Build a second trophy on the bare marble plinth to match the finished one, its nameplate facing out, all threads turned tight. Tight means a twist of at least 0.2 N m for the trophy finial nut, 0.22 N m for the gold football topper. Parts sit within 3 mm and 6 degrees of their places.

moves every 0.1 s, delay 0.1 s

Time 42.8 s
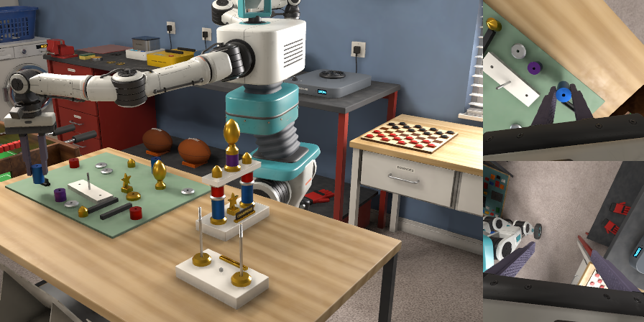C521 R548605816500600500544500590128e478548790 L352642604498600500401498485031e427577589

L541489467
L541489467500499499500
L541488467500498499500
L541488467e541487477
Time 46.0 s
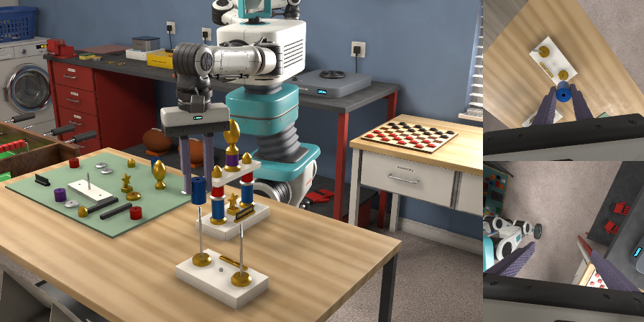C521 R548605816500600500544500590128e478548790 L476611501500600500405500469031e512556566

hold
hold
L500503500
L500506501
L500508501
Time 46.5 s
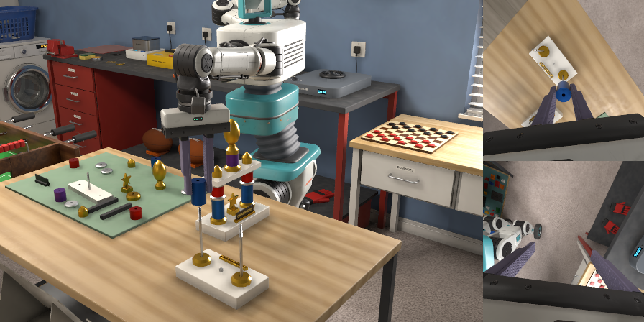C521 R548605816500600500544500590128e478548790 L476612501500600500405500469031e512556566

L500508500
hold
hold
hold
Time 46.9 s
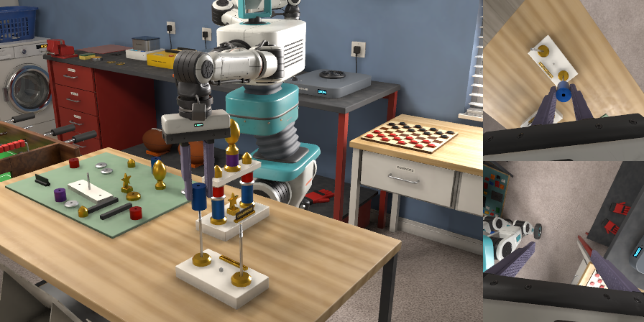C521 R548605816500600500544500590128e478548790 L476614501500600500405500469031e513558566

L500508500
L500518500
L500528500
L500534500
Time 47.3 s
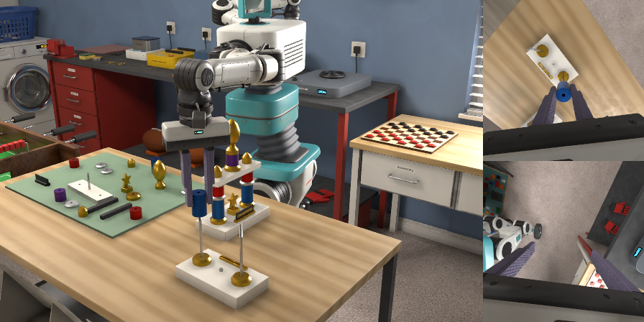C521 R548605816500600500544500590128e478548790 L476620501500600500405500469031e513559566

L500537500e503521499
L500537500e503523500
L499533500
L500527500
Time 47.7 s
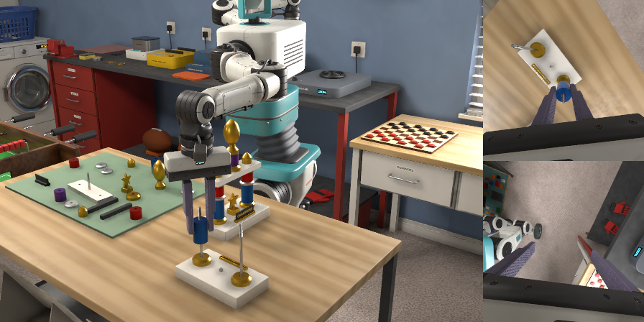C521 R548605816500600500544500590128e479548790 L476636501500600500405500469031e515568566

L500518500
L500509500500500500513
L500503500
hold
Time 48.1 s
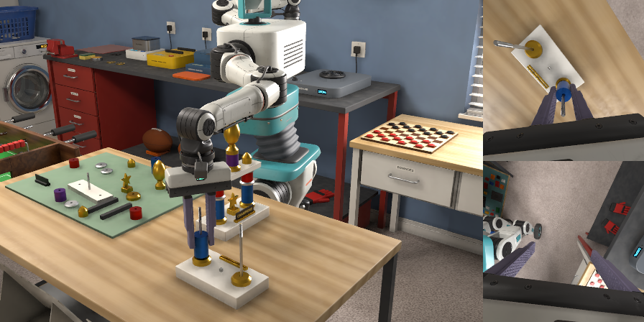C521 R548605816500600500544500590128e479548790 L476643501500600500405500469031e514572566

hold
hold
hold
L500489500
L500475500
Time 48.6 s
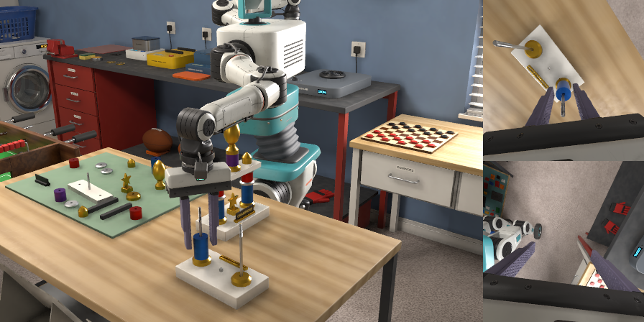C521 R548605816500600500544500590128e479548790 L476642501500600500405500469044e514572566

L500461501
L499451501500500500509
L495448504
L488454508e495480501
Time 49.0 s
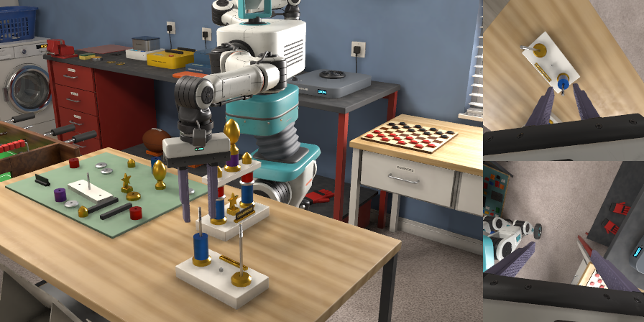C521 R548605816500600500544500590128e479548790 L475624502500600500405500469044e514564566

L474473518
L462493527
L456505530
L456509531
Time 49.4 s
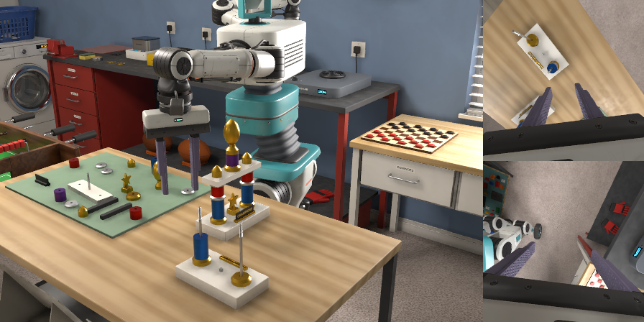C521 R548605816500600500544500590128e478548790 L463614511500600500405500469053e513558566

L456510531e489504496
L456510531e484505494
L455509531e482506494
L456510532e479503494
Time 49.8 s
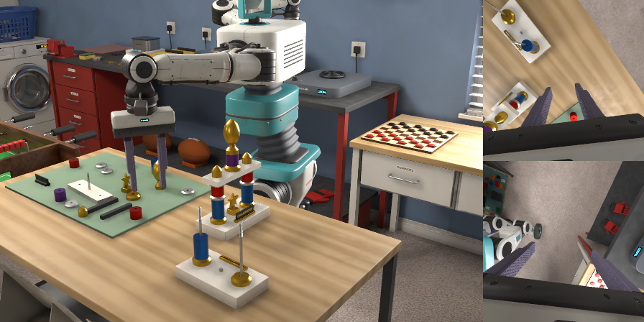C521 R548605816500600500544500590128e479548790 L443619524500600500405500469053e508559564

L458510533e479503495
L459510534e476504495
L460509536e476504496
L463509538e476502497
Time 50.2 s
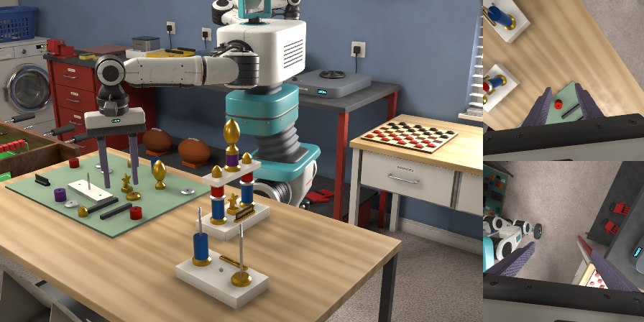C521 R548605816500600500544500590128e478548790 L425623539500600500405500469053e498560562

L465509540e476502498
L467510542e473505498
L469510544
L472509545
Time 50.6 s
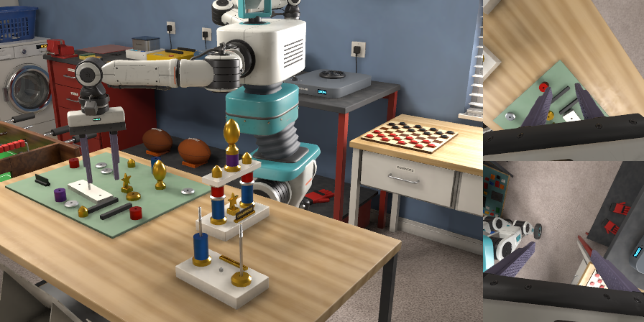C521 R548605816500600500544500590128e478548790 L410627557500600500405500469053e486562561

L475509547
L477509548
L479509549
L481509550e472510505
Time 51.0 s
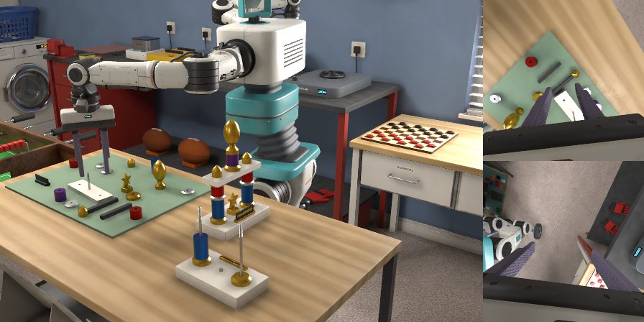C521 R548605816500600500544500590128e478548790 L399631578500600500405500469053e474563562

L484508551
L487508552
L488508552
L488508553
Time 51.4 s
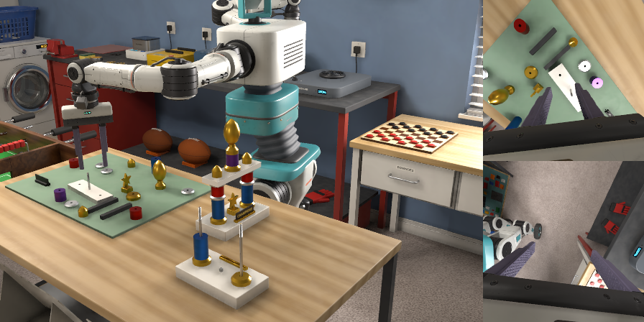C521 R548605816500600500544500590128e478548790 L393635601500600500405500469053e461567565

L489508553
L489508552
L489508552
L489508553
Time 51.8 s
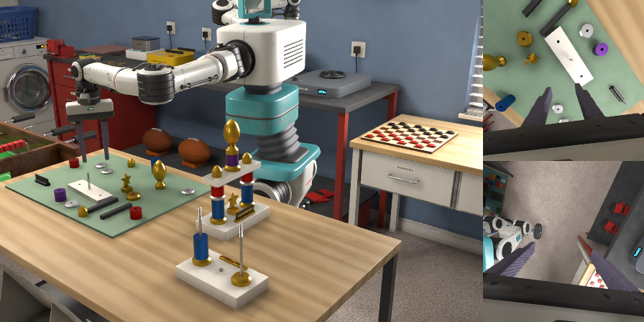C521 R548605816500600500544500590128e478548790 L388638624500600500405500469053e445571572

L489508553
L489509552
L489512551e470508533
L490516547e474508533
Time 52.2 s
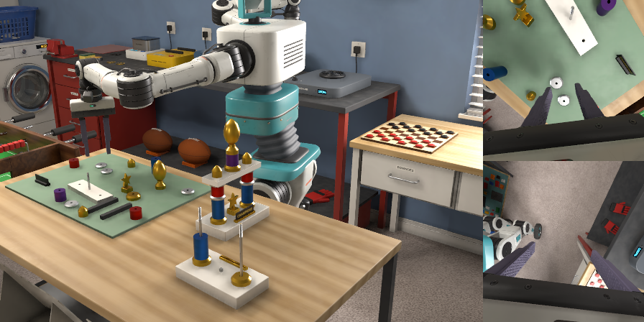C521 R548605816500600500544500590128e478548790 L383643647500600500405500469053e430577585

L494520531
L498522513
L499514503
L500505500
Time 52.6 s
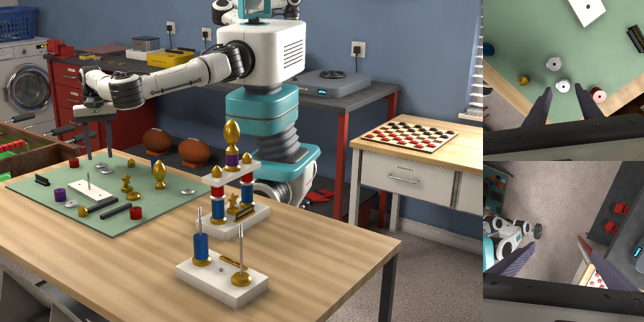C521 R548605816500600500544500590128e479548790 L381651659500600500405500469053e422581596

hold
hold
L499509499
L500517498
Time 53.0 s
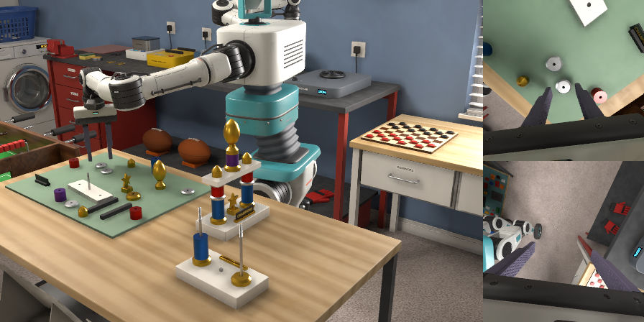C521 R548605816500600500544500590128e479548790 L381652659500600500405500469053e422581596

L500516499
L500510499
L500505500500501500500
hold
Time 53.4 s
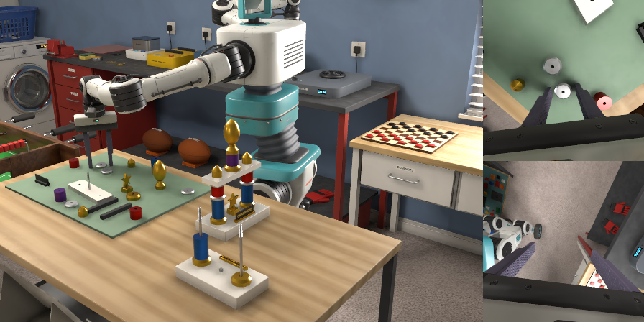C521 R548605816500600500544500590128e479548790 L381658658500600500405500469053e422583596

hold
L500500500500500500460
L500500500500500500460
L500500500500500500460
L500500500500500500460
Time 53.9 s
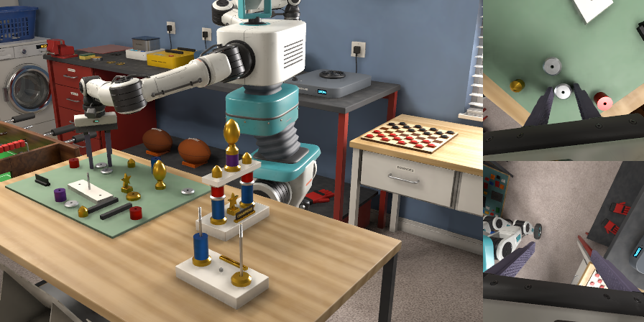C521 R548605816500600500544500590128e479548790 L381658658500600500405500469038e422583596

L500499500500500500490
L500499500500500500490
L500500500500500500490
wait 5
L500488499
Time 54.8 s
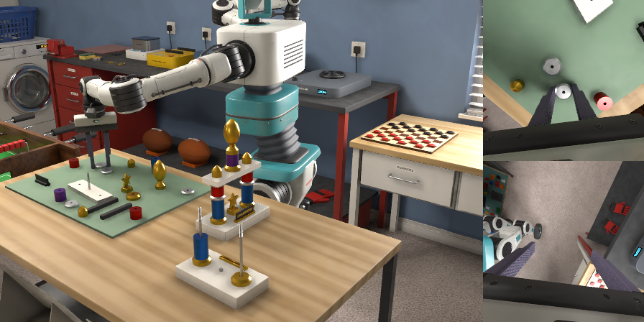C521 R548605816500600500544500590128e479548790 L381658658500600500405500469038e422583596

L501476496
L504467484
L507465470
L509473458
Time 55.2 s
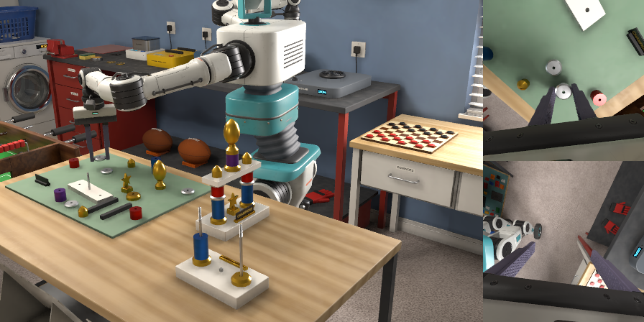C521 R548605816500600500544500590128e479548790 L381649655500600500405500470038e424580593

L510485451
L511491448
L511492447
L512492447
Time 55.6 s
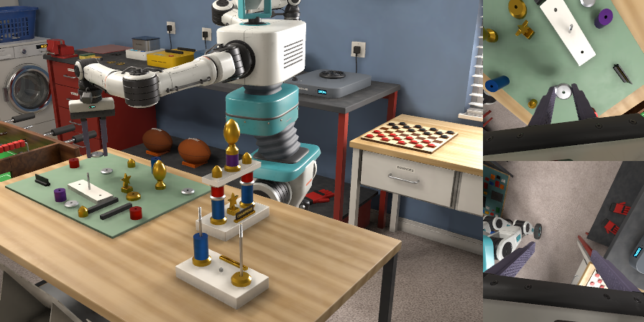C521 R548605816500600500544500590128e479548790 L385640635499600500405500470038e436574579

L512492447
L511492447
L511492447
L511493447
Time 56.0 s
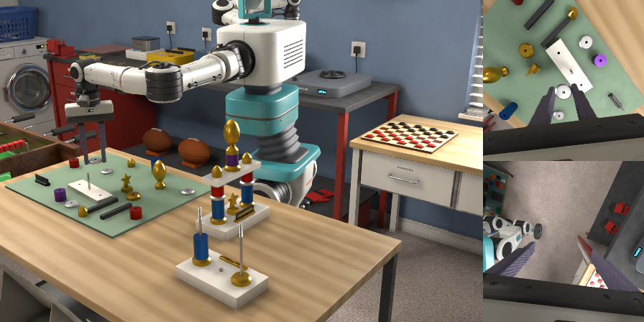C521 R548605816500600500544500590128e479548790 L390637611500600501405500470038e453569568

L512493447
L514492447e531494491
L516491448e529496493
L518491449e530496494
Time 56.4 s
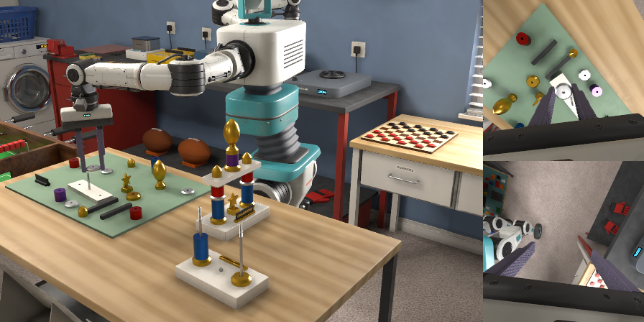C521 R548605816500600500544500590128e479548790 L396633588500600501405500470038e467565563

L521491450
L524491452
L526491453
L528491455
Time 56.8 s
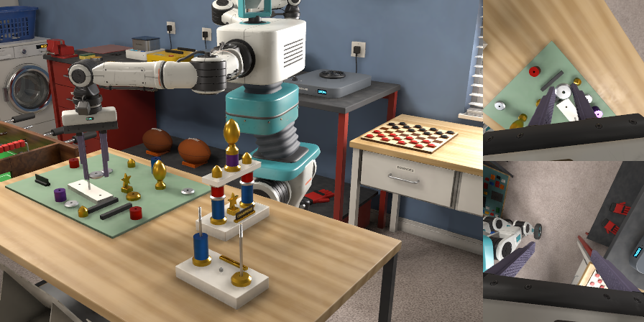C521 R548605816500600500544500590128e478548790 L405629566500600501405500470038e480562561

L531491456
L534491458e528498502
L536490460e525501502
L538490462
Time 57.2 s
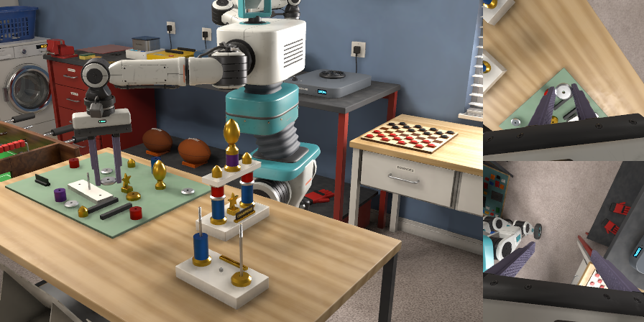C521 R548605816500600500544500590128e478548790 L418625546500600500405500470038e492560561

L540491464
L541491466
L542490467e521499505
L544490468
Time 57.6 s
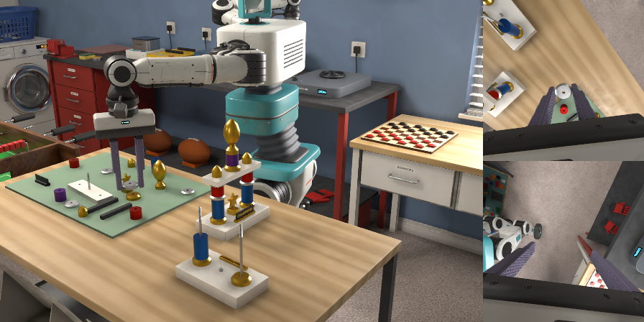C521 R548605816500600500544500590128e479548790 L436621530500600500405500470038e503559563

L544490468
L544490469
L544491469
L544491469
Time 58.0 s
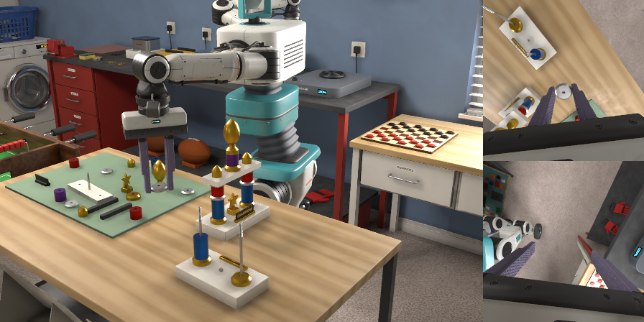C521 R548605816500600500544500590128e479548790 L455617516499600501405500470038e511558565

L543492470e504499502
L534499476e501503500
L523506483
L511508491
